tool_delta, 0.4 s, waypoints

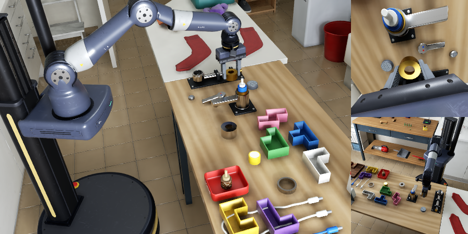R 142 849 1374, 1 100 0, -96 1 -30, 50. Camera 1750, -6 60 79, 99 10 0

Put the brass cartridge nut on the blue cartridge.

R541500447500500448490
